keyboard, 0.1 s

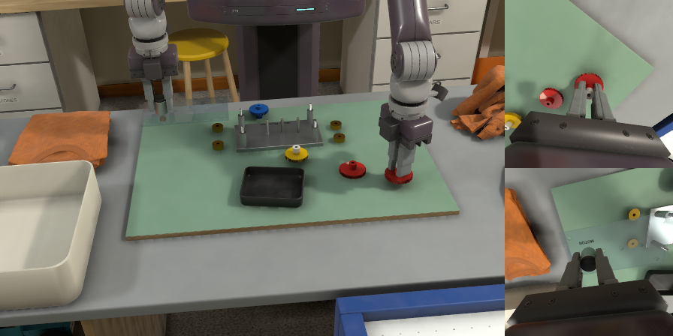R -222 612 1075, 0 100 0, 100 0 7, 27. L 254 679 910, 0 100 0, 43 0 -90, 15. Base. Camera 1493, -3 59 80, 100 5 0

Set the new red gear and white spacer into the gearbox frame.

R> x8 L> a7 r12 w8 e1 x7
